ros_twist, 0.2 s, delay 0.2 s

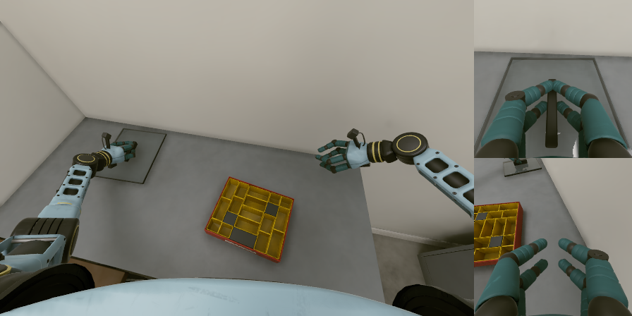R 502 -270 182, 31 68 -67, 91 -42 0, 15, tips 19 -16 131, 19 16 131, -19 16 131, -19 -16 131. L 603 503 53, 81 -9 -57, -11 -99 0, 0, tips 19 6 130, 19 -6 130, -19 -15 131, -19 12 131. Base. Head 3 56. Camera 126 4 707, 56 3 -83, 5 -100 0

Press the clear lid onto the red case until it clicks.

right_twist: {linear: {x: 0.000, y: 0.000, z: 0.000}, angular: {x: 0.00, y: 0.00, z: 0.00}}
right_gripper: {position: 0.015}
right_thumb: {thumb_x: 0.000, thumb_y: 0.000, thumb_z: 0.000}
right_index: {index_x: 0.000, index_y: 0.000, index_z: 0.000}
right_middle: {middle_x: 0.000, middle_y: 0.000, middle_z: 0.000}
right_ring: {ring_x: 0.000, ring_y: 0.000, ring_z: 0.000}
left_twist: {linear: {x: 0.000, y: 0.000, z: 0.000}, angular: {x: 0.00, y: 0.00, z: 0.00}}
left_gripper: {position: 0.000}
left_thumb: {thumb_x: 0.000, thumb_y: 0.000, thumb_z: 0.000}
left_index: {index_x: 0.000, index_y: 0.000, index_z: 0.000}
left_middle: {middle_x: 0.000, middle_y: 0.000, middle_z: 0.000}
left_ring: {ring_x: 0.000, ring_y: 0.000, ring_z: 0.000}
cmd_vel: {linear: {x: 0.000, y: 0.000}, angular: {z: 0.00}}
head: {pan: 0.00, tilt: 0.00}
